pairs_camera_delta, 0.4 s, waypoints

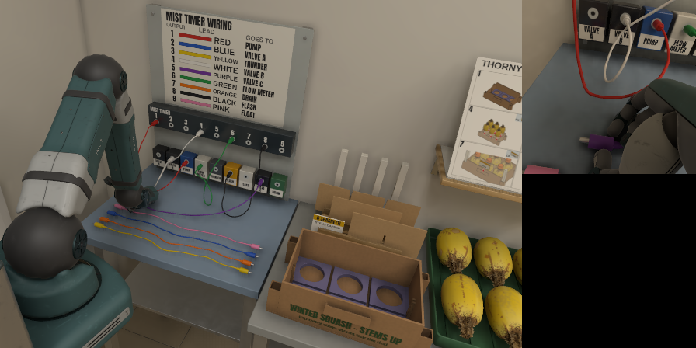R -399 108 1260, -50 53 69, 58 -38 72, 9, tips 18 29 106, 18 64 108, 6 43 74. Camera 779, 9 -85 -52

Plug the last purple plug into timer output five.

position x=+1 y=+0 z=+0 rotation rx=+0.2 ry=-0.3 rz=-0.4 grip=-7 thumb thumb_x=+0 thumb_y=+5 thumb_z=+0 index index_x=+1 index_y=-5 index_z=+0 middle middle_x=-1 middle_y=+0 middle_z=+0
